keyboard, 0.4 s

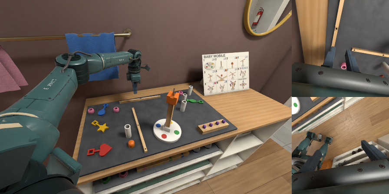R 427 126 103, -1 100 8, 100 0 3, 110. L -69 369 588, -4 100 -1, 25 0 -97, 29. Base. Head 28 36. Camera 1326, 0 58 81, 100 0 0

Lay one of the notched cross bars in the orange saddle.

L> a15 f28 w18 l1
